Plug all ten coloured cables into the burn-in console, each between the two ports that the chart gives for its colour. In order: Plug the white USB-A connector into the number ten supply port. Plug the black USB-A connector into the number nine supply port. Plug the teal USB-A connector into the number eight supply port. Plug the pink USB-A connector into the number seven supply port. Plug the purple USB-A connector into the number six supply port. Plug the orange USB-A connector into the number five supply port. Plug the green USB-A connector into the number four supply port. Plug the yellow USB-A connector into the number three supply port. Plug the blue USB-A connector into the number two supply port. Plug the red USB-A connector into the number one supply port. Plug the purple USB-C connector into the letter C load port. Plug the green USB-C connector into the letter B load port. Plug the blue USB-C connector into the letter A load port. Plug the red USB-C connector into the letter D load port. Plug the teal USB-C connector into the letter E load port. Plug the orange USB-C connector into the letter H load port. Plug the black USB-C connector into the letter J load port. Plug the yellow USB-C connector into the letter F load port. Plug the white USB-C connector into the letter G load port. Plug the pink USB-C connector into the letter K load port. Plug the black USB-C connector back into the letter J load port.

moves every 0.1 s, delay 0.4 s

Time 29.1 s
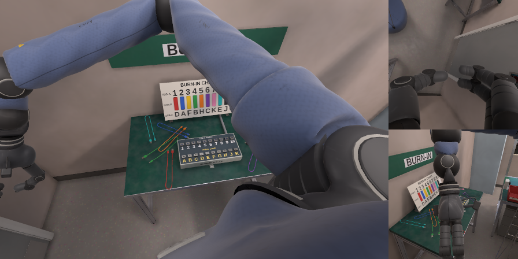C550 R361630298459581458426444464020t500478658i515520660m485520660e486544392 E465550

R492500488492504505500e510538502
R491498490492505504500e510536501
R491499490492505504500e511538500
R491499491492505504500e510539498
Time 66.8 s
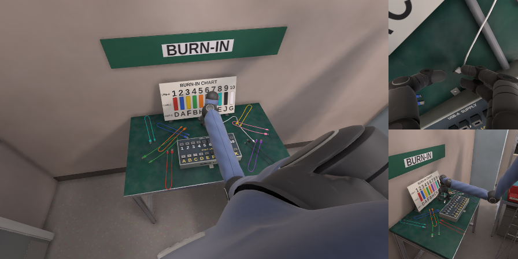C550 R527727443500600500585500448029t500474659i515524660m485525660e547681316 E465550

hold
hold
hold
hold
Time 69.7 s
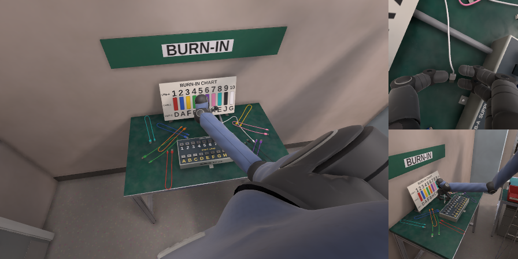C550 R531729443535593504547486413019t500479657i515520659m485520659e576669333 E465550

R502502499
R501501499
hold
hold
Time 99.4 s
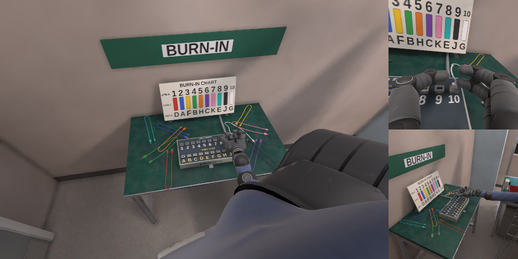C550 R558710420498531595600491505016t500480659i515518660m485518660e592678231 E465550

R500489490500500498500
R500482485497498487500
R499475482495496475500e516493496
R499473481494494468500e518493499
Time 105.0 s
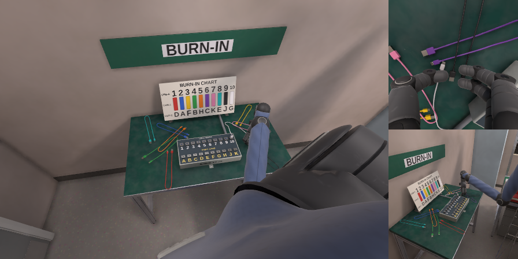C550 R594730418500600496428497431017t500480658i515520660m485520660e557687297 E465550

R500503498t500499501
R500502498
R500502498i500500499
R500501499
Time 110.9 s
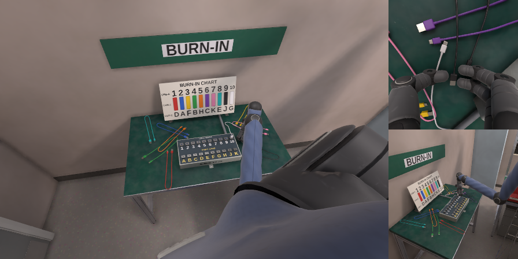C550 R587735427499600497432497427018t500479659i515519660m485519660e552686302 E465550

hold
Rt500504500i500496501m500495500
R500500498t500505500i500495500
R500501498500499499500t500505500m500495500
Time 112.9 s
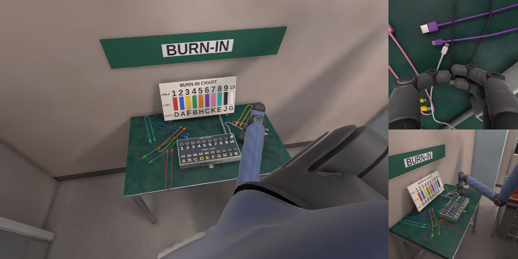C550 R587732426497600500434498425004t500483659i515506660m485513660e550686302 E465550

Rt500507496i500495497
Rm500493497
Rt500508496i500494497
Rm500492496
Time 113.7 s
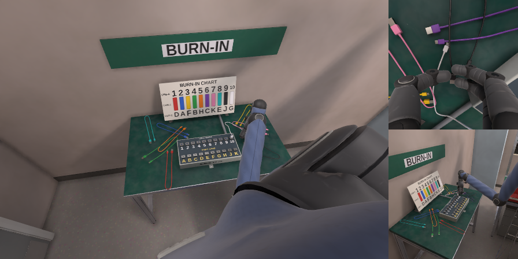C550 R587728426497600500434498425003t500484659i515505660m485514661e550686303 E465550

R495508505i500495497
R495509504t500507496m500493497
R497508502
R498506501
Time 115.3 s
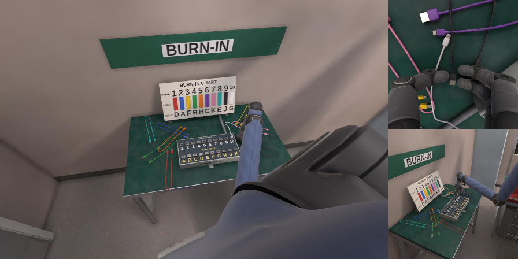C550 R585734429497600500434498425019t500479658i515520661m485520660e550685304 E465550

R499501499
R499501498
R500501498
hold
R500498499
hold
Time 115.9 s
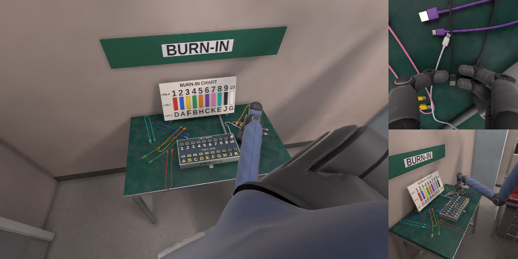C550 R585735429497600500434498425019t500479658i515520660m485520660e550685304 E465550

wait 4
R501498499500492500500
R502497499499486500500e497498509
R502498498499490500500
R501499498500496500500
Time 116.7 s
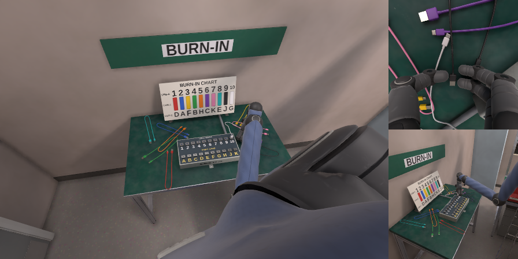C550 R585735429497600500434498425019t500479658i515520660m485520660e550685304 E465550

hold
R500498499
hold
hold
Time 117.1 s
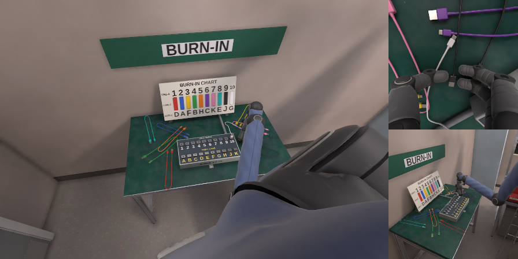C550 R585735429497600499445497416019t500479658i515520660m485520660e549685305 E465550

hold
R500499500
R500499500500500499500t500506500i500494499m500495500
Ri500495500
Ri500495500
R500499498t500503500i500495500m500495500
Rt500498500i500495500m500501500
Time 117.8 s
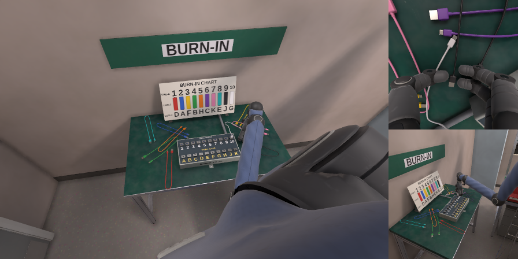C550 R586735429497600499445497416019t500479658i515520660m485520660e550685305 E465550

Ri500495500m500501500
Ri500495500
R500500499i500495500
Ri500495500
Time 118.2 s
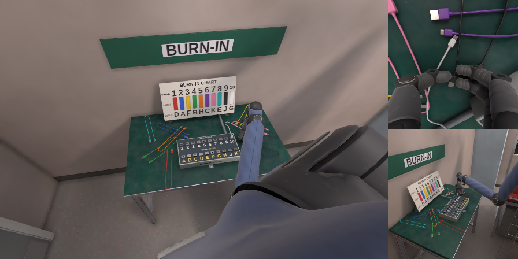C550 R586735429498600499445498416008t500484658i515513660m485515660e550685305 E465550

Rt500499501i500495500
R500499499i500495500
Rt500502500i500499499m500498499
Rt500504499i500499499m500497499
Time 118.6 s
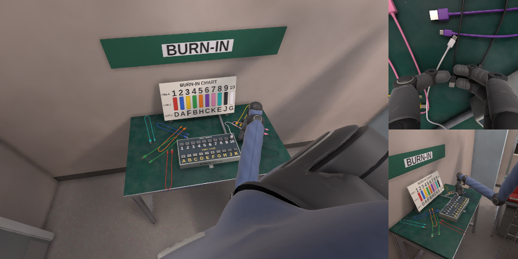C550 R586735429498600499445498416008t500482658i515508660m485516660e550685305 E465550

hold
Rm500497499
Rt500503499i500498499
hold
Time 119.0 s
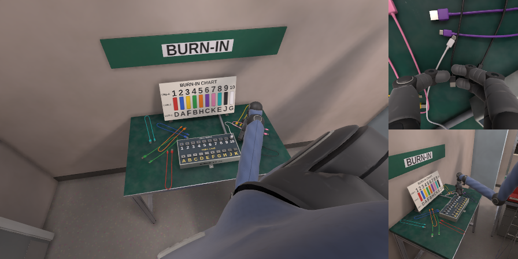C550 R586735429498600499445498416007t500482658i515506660m485516660e550685305 E465550

hold
R499497499
R499495499
R500490499m500497499
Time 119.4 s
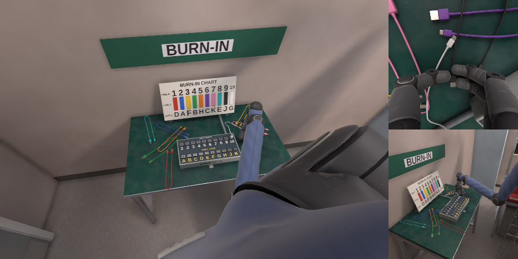C550 R586735429498600499445498416005t500483658i515506660m485516660e550685305 E465550

R500487499t500503499
R500484499i500497499m500497499
R500483499t500504498i500497498
R500487499m500496498
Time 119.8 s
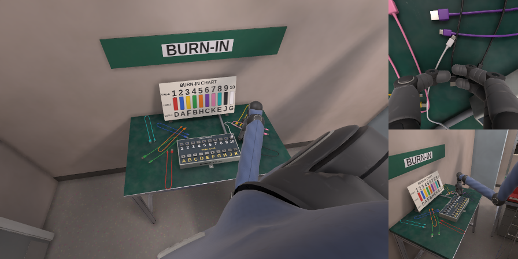C550 R586733429498600499445498416005t500484658i515506660m485515660e550685305 E465550

hold
Ri500496498
Rt500504498
hold
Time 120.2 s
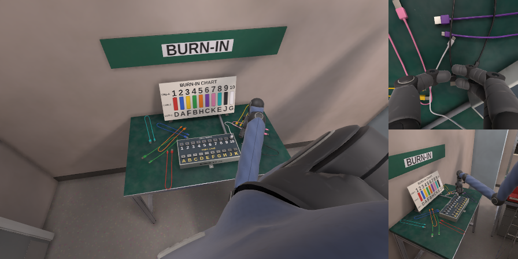C550 R586728429498600499445498416004t500484658i515506660m485515660e549685306 E465550

Rt500505498
hold
hold
R499493499m500495498
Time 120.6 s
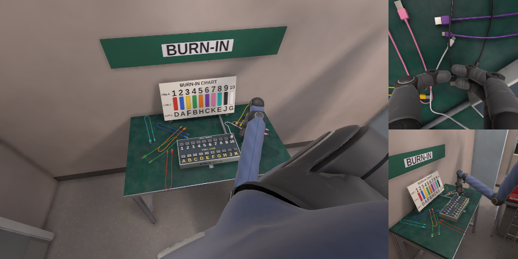C550 R586728429498600499445498416004t500484658i515506660m485515660e549684306 E465550

R499487500501502500500
R498478501504512498500
R497472501508523496500
R496470501512533496500t500505498i500496498
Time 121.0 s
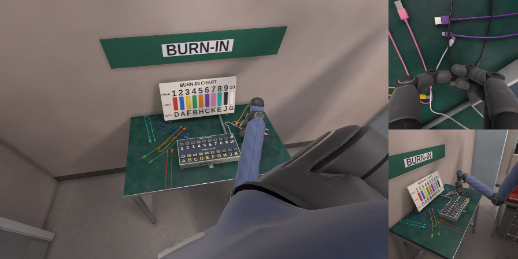C550 R586727429498600499445498416004t500484658i515506660m485515660e549684306 E465550

R495471502516539497500t500506497i500495497m500494497
R494474504520541498500t500507497i500494497
R493478505522541500500t500508496i500493496m500493497
R493482506523539503500i500493496m500492497
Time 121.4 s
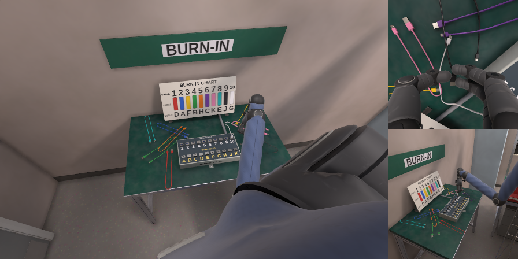C550 R585717430504599509423509437004t500484658i515506660m485515660e553686301 E465550

R492484507524537504500t500509495i500493496m500491496
R492487508524533505500
R492490508523529507500i500492496e549484499
R491492508523528508500e540484508
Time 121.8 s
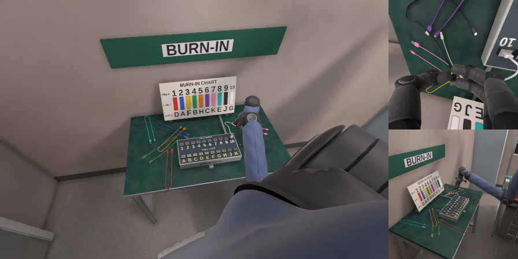C550 R582707434517593533402519497003t500485658i515505660m485515661e572686288 E465550

R488492507525527509500e533484514
R487492507526526510500
R486492505529527513500
R484492504532527516500
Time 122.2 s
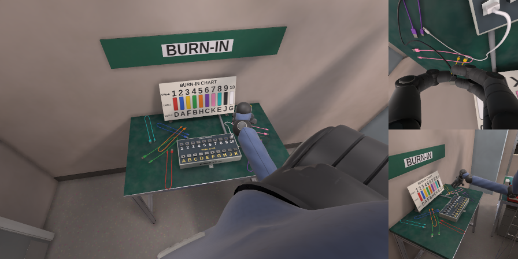C550 R578703439530580552412503546003t500485659i515505661m485515661e598678288 E465550

R480493502533526518500e451523481
R479494500534523520500e455519478
R479495499534519523500e464515474
R479496498534515526500e471512472
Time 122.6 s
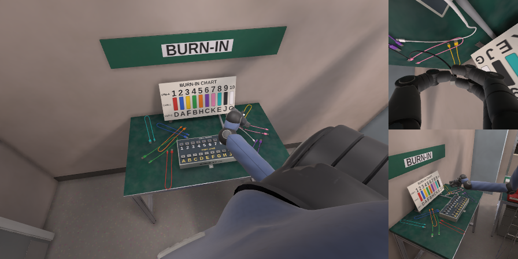C550 R573700442540561569439462569003t500485659i515505661m485515661e596679290 E465550

R479496495532511529500e481508470
R479496493529507531500e488505469
R479495489526504533500e495502466
R480495485523501536500e502500462
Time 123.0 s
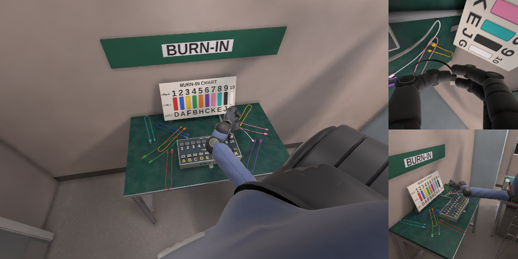C550 R565697443545539580480417552003t500485659i515505661m485515661e580685280 E465550

R483494481519498539500e510497459
R488495477514497540500e518495457
R493495474511497539500e522492457
R496498472507497539500
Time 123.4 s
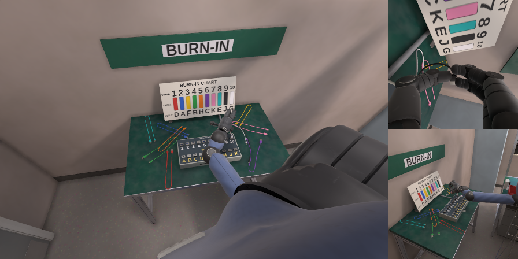C550 R556696439536527589530406516002t500485659i515505661m485515661e576687266 E465550

R499501471505497539500
R500510472503497538500
R500520474502498538500
R500527480501499532500
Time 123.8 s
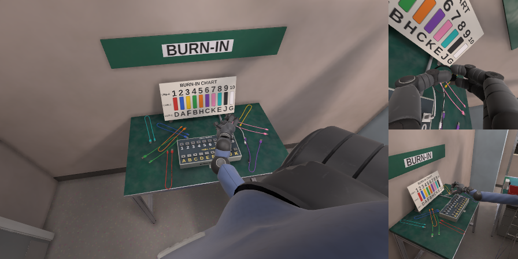C550 R551694430518527594577437504002t500485659i515504661m485515661e581685248 E465550

R501530487501500522500
R501525492500500512500e505496492
R500517496
R500508498
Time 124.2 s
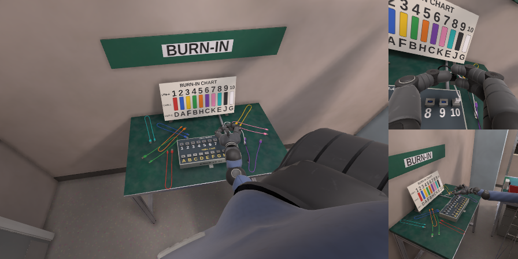C550 R550702420502529596599485503002t500485659i515504661m485515661e587680234 E465550

R500503499500499500500
hold
hold
hold
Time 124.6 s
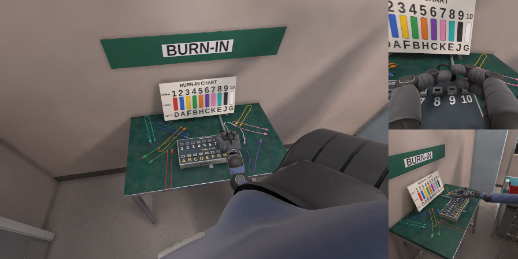C550 R550710418499529596600496503002t500485659i515505661m485515661e588679231 E465550

hold
R499499499
R498499499
hold
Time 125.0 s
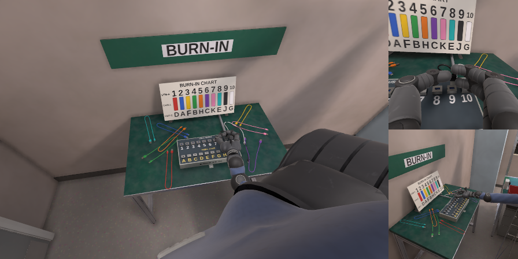C550 R550710418498529596600496503003t500485659i515505661m485515661e588679231 E465550

hold
hold
hold
hold
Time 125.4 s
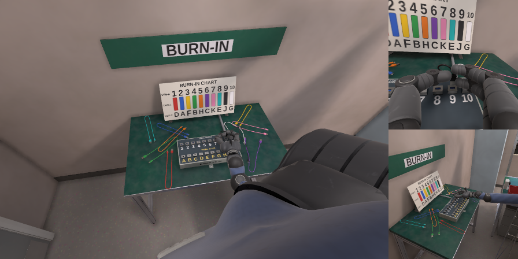C550 R550710418498529596600496503003t500485659i515505661m485515661e588679231 E465550

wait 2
R500500497501499497500
R500502495502497495500
R501502494502496494500
R501502495502496495500
R500501498502498497500
R500500500
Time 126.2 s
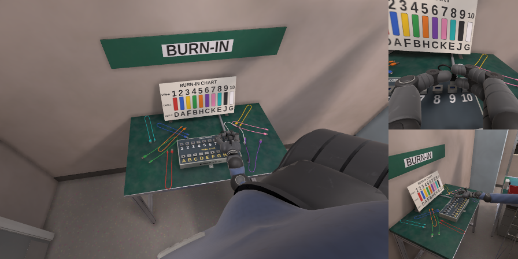C550 R550711417497528596600492505003t500485659i515505661m485515661e589678231 E465550

hold
R500500500
hold
R500500500
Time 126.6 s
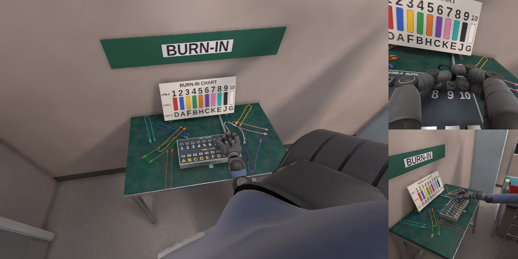C550 R550712417495526596599487508003t500485659i515505661m485515661e592677230 E465550

hold
R499499500
R499499500
R499500500
